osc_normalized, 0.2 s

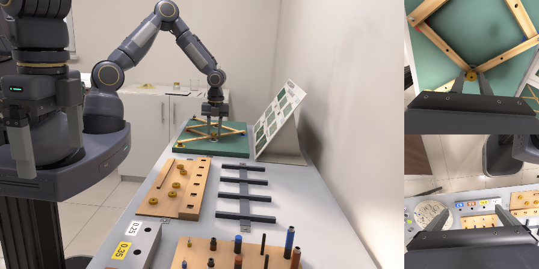R 268 -420 255, 0 0 -100, 0 100 0, 110. L 442 366 59, 0 0 -100, 100 8 0, 32. Base. Camera 543 -799 430, -12 94 -31, 99 14 4

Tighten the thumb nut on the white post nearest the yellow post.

[0.000, 0.000, 0.000, 0.000, 0.000, 0.000, -1.00, -0.002, -0.001, 0.001, 0.001, 0.000, 0.634, 0.42, 0.000, 0.000, 0.000]
